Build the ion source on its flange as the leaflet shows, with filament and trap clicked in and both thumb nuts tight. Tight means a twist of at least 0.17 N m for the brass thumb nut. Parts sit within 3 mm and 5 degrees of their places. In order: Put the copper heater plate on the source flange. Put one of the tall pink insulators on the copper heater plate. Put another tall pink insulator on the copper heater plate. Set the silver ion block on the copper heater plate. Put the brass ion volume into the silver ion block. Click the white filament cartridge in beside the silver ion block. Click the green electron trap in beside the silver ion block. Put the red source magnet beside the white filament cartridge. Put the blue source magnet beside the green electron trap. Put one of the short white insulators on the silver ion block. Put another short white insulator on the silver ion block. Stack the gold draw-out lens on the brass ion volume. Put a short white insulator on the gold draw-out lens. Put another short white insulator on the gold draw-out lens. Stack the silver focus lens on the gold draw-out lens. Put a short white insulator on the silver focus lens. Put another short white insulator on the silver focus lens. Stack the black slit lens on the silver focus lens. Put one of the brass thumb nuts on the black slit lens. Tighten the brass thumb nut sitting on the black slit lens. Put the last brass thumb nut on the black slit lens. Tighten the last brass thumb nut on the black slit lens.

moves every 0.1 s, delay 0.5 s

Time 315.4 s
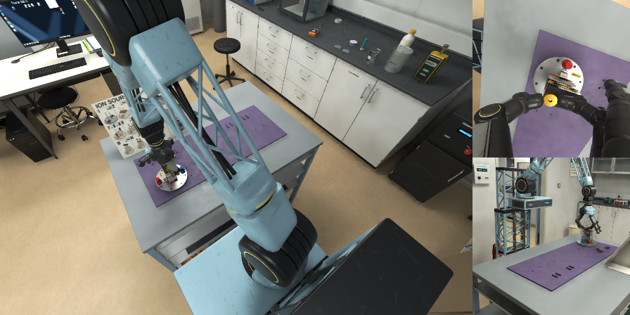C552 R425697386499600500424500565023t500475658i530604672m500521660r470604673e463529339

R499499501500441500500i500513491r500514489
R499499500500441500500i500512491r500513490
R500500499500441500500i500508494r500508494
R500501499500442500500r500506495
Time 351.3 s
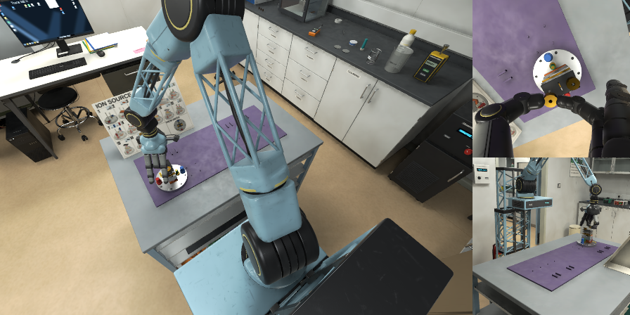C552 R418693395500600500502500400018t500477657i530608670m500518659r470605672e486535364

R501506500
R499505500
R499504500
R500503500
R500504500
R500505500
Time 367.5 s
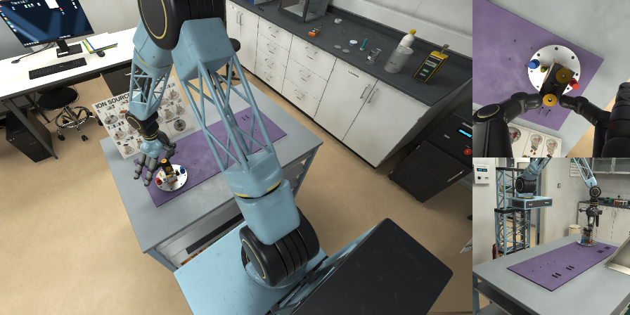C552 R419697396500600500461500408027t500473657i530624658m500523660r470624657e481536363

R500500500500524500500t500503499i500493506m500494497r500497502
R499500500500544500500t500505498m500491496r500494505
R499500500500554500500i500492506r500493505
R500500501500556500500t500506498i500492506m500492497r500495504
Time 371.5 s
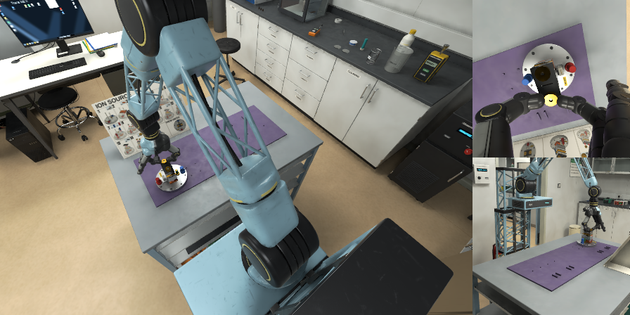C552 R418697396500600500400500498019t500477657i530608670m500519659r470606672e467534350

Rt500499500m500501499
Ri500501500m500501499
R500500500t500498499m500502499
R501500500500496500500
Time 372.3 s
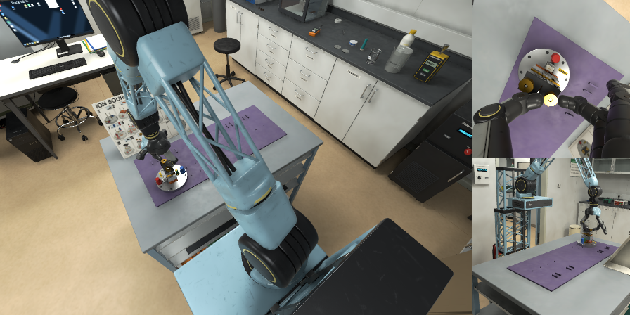C552 R419697396500600500413500549024t500474658i530608670m500522659r470605672e463533346

R500500499500441500500t500501501i500510492r500509493
R500500499500442500500i500507494r500510492
R500500499500443500500r500508493
R500500499500443500500
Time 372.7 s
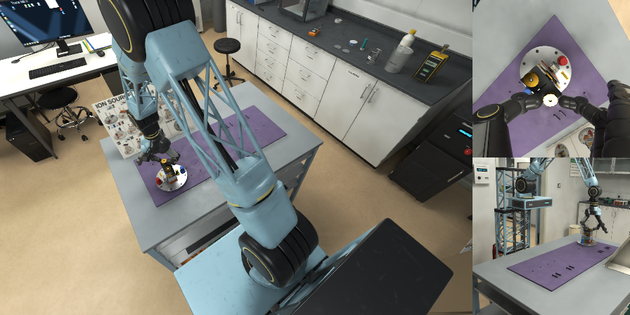C552 R418697396500600500400500500026t500473657i530613667m500523659r470610669e467534350

R500500499499444500500i500501499r500502498
R500500499499446500500t500501500i500501499m500499500
R500500500500462501500m500496500
R501500500500481501500t500502499i500499500m500498499r500503497
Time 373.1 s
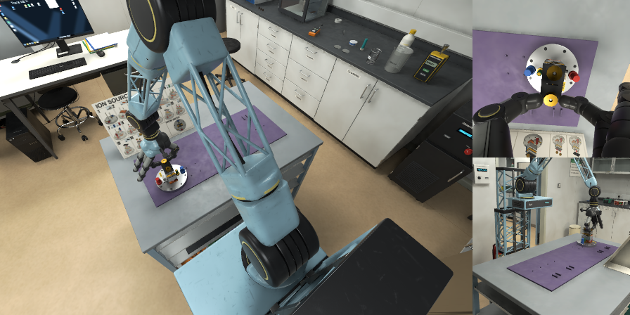C552 R418697396500600500432500427026t500474658i530623658m500523660r470623659e476535358

R500500499500496500500t500504498i500495505m500495498r500499500
R500500500500503500500t500502500i500501499m500498500r500503497
R500500500500520500500t500501500i500501499m500499500
R500500500500540500500t500502499i500498502m500496499r500504497
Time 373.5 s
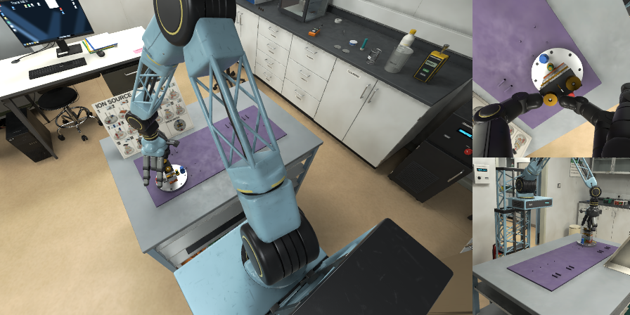C552 R418697395500600500497500400025t500474658i530625657m500522660r470622660e484537365

R499500501500553500500t500504498i500492506m500493497r500498502
R499500501500557500500t500505498m500492497r500493505
R500499501500557500500t500506498i500492506m500492497r500491507
R500500501500558500500i500492505m500492497r500492506
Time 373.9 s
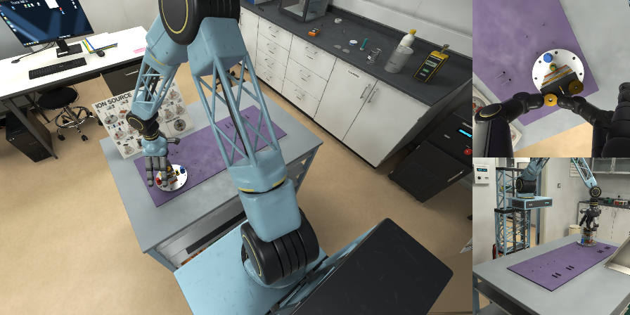C552 R419697395500600500492500400021t500476658i530623658m500520659r470620661e483537365

R500500501500558500500t500506498i500492505m500491496r500492505e476497478
R501500501500559499500i500492505r500494504
R501500501500559499500i500492505r500495503
R501500501500558500500t500505498i500492504m500492497r500495503
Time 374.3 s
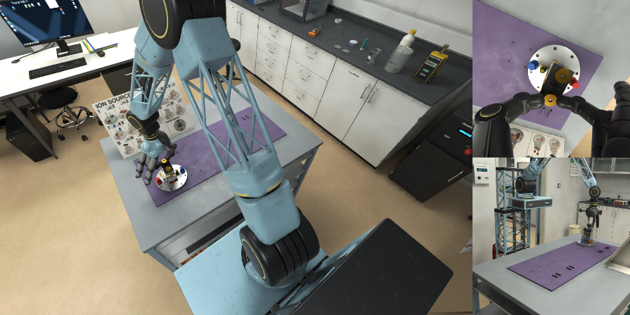C552 R418697396500600500425500434018t500477657i530615664m500519659r470614665e476535358

R501500501500544500500t500502499i500499501m500496499r500498501
R501500501500522500500t500499500i500505497m500499500r500502499
R500500501500491500500m500500499
R500500500500463500500m500501500
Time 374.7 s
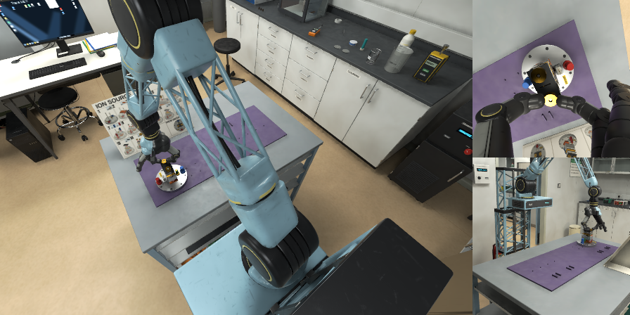C552 R419697396500600500402500522018t500477657i530604672m500519659r470606671e466534349

R500500500500446500500t500499500
R500500499500441500500t500498500m500502500
R499500499500440500500t500497500m500503500
R499500498500441500500m500502499
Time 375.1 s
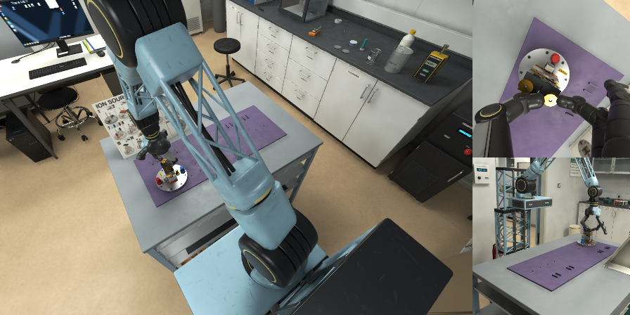C552 R419697396500600500410500544020t500476658i530606670m500519660r470607671e463534346

R499500499500442500500t500499500i500504497r500504497
R500500499500443500500i500510493m500501500r500510493
R501500500499444500500i500510493r500510492
R501500500499445500500i500508495r500509493
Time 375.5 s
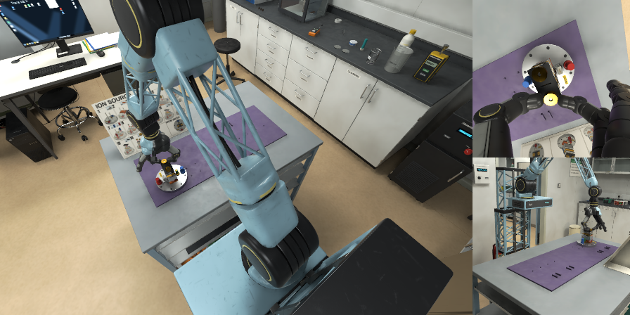C552 R418697396500600500405500467024t500474658i530607669m500522660r470607671e471534353

R501500500500454501500t500504501i500509493m500498501r500508493e516505515
R500500499500473501500t500501500m500500501r500509492
Rt500503499i500502498m500497499r500506495
Rt500500499i500502498m500498500r500505495
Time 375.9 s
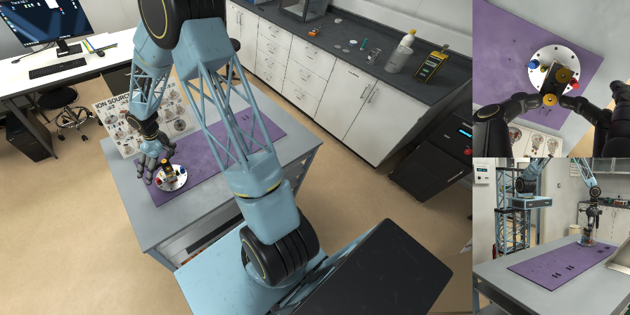C552 R418697396500600500459500409027t500473657i530615664m500523659r470616664e480536362

R500500500500512500500t500501500i500501499m500498500r500504496
R500500500500533500500t500503499i500498502m500496498r500501499
R500500500500549500500t500505498i500495505m500493496r500497502
R499500501500556500500i500492506m500492496r500494505
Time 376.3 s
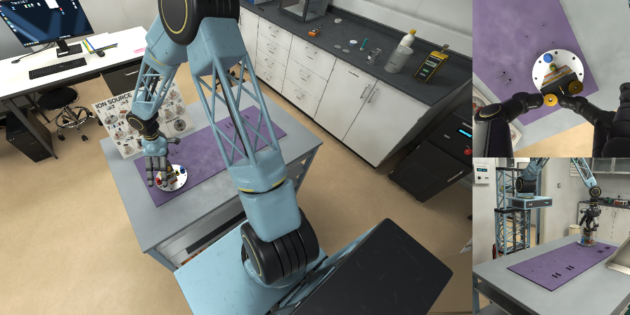C552 R418697396500600500501500400024t500475658i530623658m500522660r470620661e484537366

R500499501500557500500t500506498i500492506m500493498r500493505
R500499501500557500500i500492506r500495503
R501500501500558499500t500506498i500492505m500493498r500496503
R501500501500559499500i500492505m500492497r500493504
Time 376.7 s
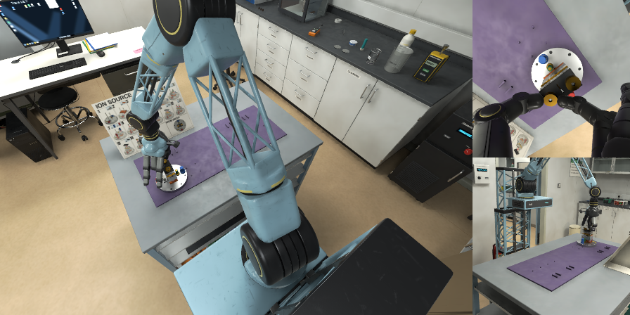C552 R419697396500600500455500411019t500476657i530621660m500519658r470616664e480536362

R501500501500559499500i500492505
R501500500501558500500i500492505r500496502
R501500500501551500500t500503498i500496502m500495498
R501500500500531500500t500501500i500502498m500499500r500502499
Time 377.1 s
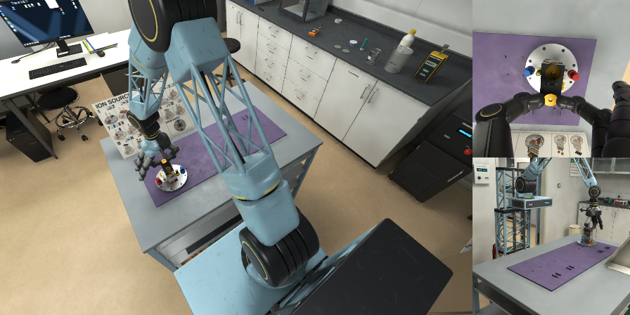C552 R418697396500600500407499462018t500477657i530612667m500519659r470610668e472534355

Rt500499500i500506497m500501500r500503499
R500500500500501500500i500505497r500502499
R500500500t500499500
Rt500498500m500501500
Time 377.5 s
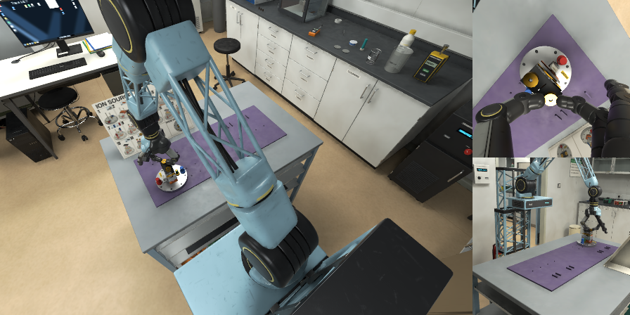C552 R419697396500600500408500540018t500477657i530603672m500519659r470604672e464534347

Rt500497500m500502500
R500500500500499500500t500497500m500502500
R499500499500484500500t500499500e503500502
R499500499500461500500i500508495m500502500r500509494
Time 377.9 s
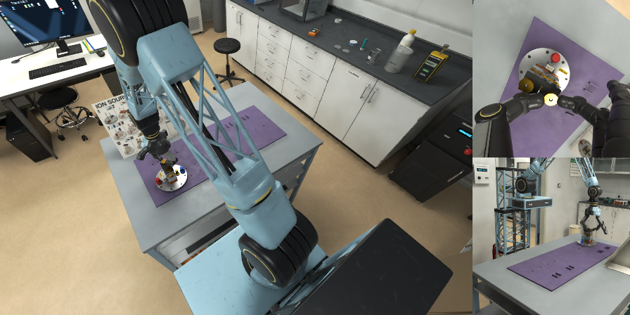C552 R419697396500600500413500549021t500476658i530608669m500520659r470607671e463534346

R500500500500445500500i500510493r500513491
R501499501500441500500i500511493r500511491
R500500500500441500500i500508494r500507494
R499500499500442500500i500506496r500505496
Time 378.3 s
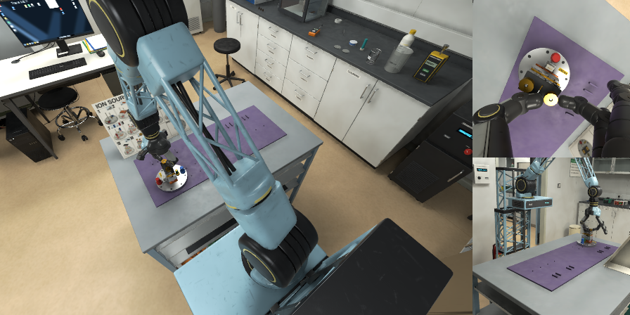C552 R419697396500600500410500543025t500474657i530608669m500522660r470607671e464534346

R500500499499443500500r500507494
R500500499499443500500i500503497r500508493
R500500499500444500500r500505496
R500500499500444500500
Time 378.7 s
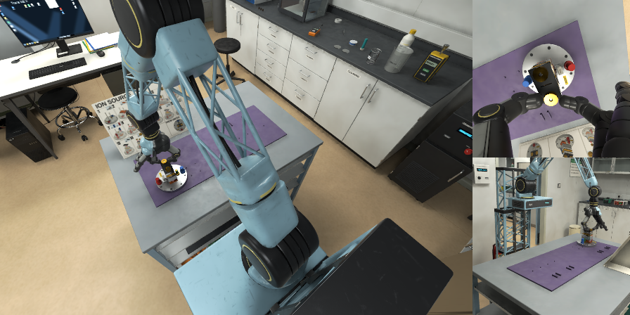C552 R418697396500600500406500465026t500474657i530622660m500524660r470617664e471534353

R501500500500456500500t500503500i500501499m500497500
R501500500499476501500t500500501m500496500
Rt500500501m500500501
R499500499500501500500t500502499i500498501m500498499r500498501
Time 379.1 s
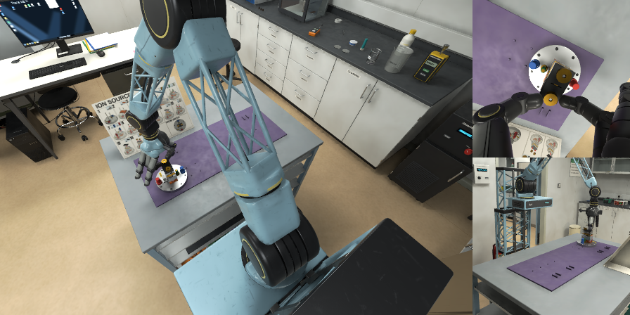C552 R418697395500600500460500408026t500474657i530624658m500524660r470624658e480536362

R499500500500514500500t500505498i500493506m500495497r500494505
R500500501500534500500t500506497i500492506m500492496r500493506
R500500501500550500500t500505498i500492506m500494497r500492506e479493480
R500500500500556500500i500492506m500494498r500492506
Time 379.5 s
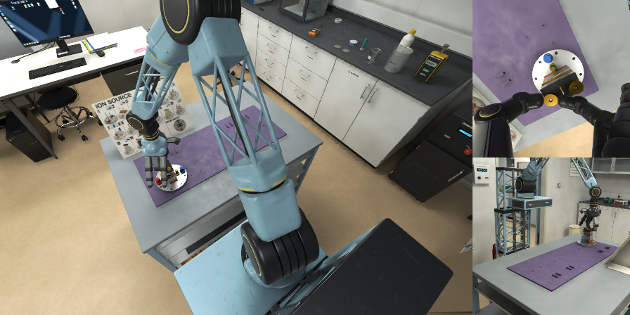C552 R419697395500600500501500400023t500474658i530624657m500521660r470624657e485537366

R500500500500557500500i500492505r500492506
R501500500500558499500t500506498i500492505m500493498r500492505
R501500500500559499500i500492505r500492505
R501500500501559499500t500506498i500493504m500492497r500492505
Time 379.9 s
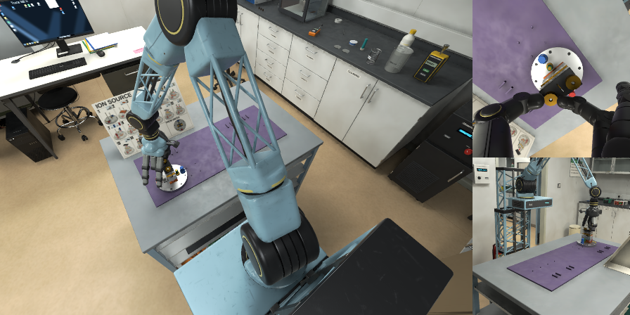C552 R418697396500600500462499408020t500477657i530616663m500520658r470617663e480536362

R500500499501559500500i500493504r500492505
R500500499500559500500i500493504r500493504
R500500499500550500500t500504498i500497502m500495498r500498501
R500500499500529500500t500501500i500503498m500499500r500503498
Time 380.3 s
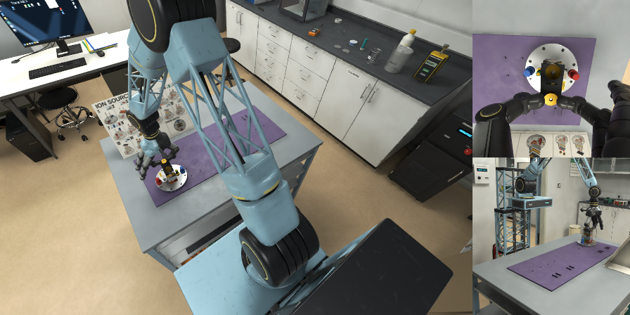C552 R419697396500600499403500474018t500477657i530606670m500519659r470606671e472534354

R499500499500501500500t500499500m500501500r500505497
R499500499500471500500
R499501499500450500500t500499500i500502499m500501500
R499501500500441500500t500499500m500501500
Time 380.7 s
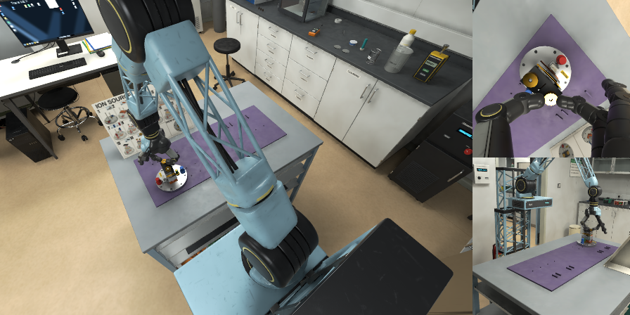C552 R419697396500600500412500547019t500477658i530599674m500519659r470600674e464534347

R500500500500440500500t500498500m500502500
R500500500500441500500
R500500500500442500500t500498499e518503517
R500500500500443500500
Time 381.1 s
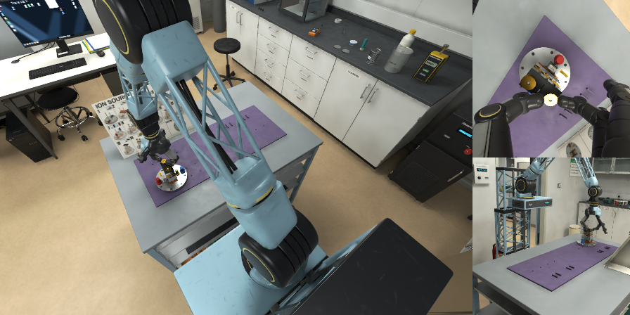C552 R418697396500600500400500505022t500475658i530604671m500521659r470604672e467533349

R500500499500444500500t500500499i500508495m500501500r500509495
R501500499499445500500t500501500i500512492r500514490
R501500499499449500500t500503501i500519487m500499501r500518486
R500500500500467501500t500505501m500496501
